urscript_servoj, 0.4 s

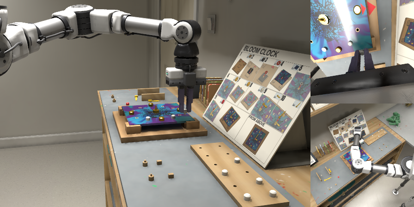R joints -26 102 94 98 79 84 48, 720 -208 914, 0 0 -100, 87 -50 0, 11. Torso joints 616. Base. Camera 42 -823 1182, 65 71 -27, 74 -67 0
servoj([-0.4498, 1.7721, 1.6436, 1.7146, 1.3803, 1.4699, 0.8411])
rq_move(228)
set_torso([0.616])
set_base([0.000, 0.000, 0.0000])

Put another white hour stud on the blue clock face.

servoj([-0.5272, 1.7527, 1.6624, 1.6830, 1.4008, 1.4634, 0.9499])
rq_move(254)
set_base([0.000, 0.000, -0.0003])
